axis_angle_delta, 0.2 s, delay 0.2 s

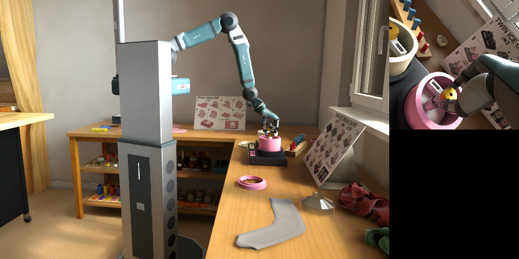R 351 -448 906, 0 0 -100, 52 -86 0, 10, tips 16 29 124, 16 65 126, 6 44 70. Base. Camera -1168 -913 1224, 84 51 -19, 52 -86 -1

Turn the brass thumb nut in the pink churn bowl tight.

position: 0.0 0.0 0.0; rotation: -0.22 0.28 -0.94 0.2; gripper: 1.7; thumb: -1.0 -0.4 0.0; index: 0.8 0.3 0.0; middle: 0.0 0.0 -0.1
base: 0.0 0.0 0.0
